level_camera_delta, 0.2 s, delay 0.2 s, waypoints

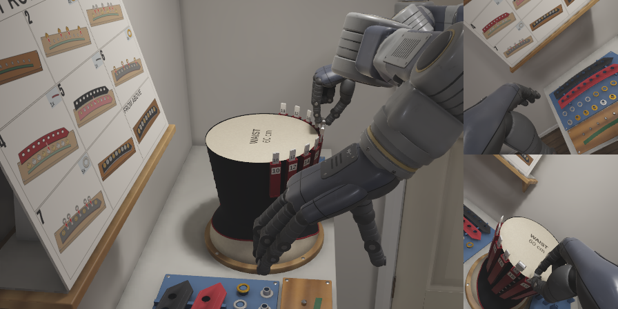R 166 448 1002, -23 97 -2, -97 -23 5, 0, tips 15 36 124, 16 56 126, 6 45 62, -10 43 56, -22 42 51. L 80 365 461, 0 100 0, 99 0 -14, 96, tips 15 12 123, 21 -106 124, 4 -106 125, -13 -107 122, -28 -104 102. Base. Camera 728, -2 46 89, 100 5 0

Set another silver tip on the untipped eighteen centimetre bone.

R499501500500500500509t500495500i499508499m500499504r500499503l501499503 L500500501500500500500 B501500500
